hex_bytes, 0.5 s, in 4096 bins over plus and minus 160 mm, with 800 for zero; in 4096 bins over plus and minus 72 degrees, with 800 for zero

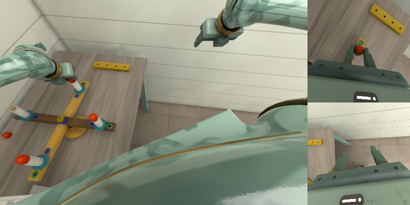R 204 321 427, -3 86 50, 100 1 5, 68. L -377 452 362, -13 89 43, 97 3 23, 28. Base. Camera 638, 0 89 46, 100 0 0

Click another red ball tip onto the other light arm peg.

80080080080080080060B7F77E97877E384D7F293F800800800
